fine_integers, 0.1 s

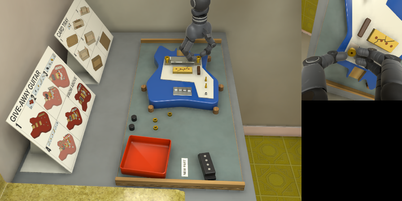R 754 -420 81, -1 0 -100, 77 64 0, 21, tips 0 -23 159, 15 22 160, -15 21 160. Base. Camera 490 762 911, 29 -68 -67, -93 -35 -5
75403,-41955,8123,-13305,-28382,21,2128,0,-2263,15857,1517,2155,16047,-1517,2073,16010,0,0,0

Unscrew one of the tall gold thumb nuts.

75185,-42089,8154,-18797,-25067,-6,2153,0,-2304,15872,1517,2143,16055,-1517,2021,15961,-1,-2,2
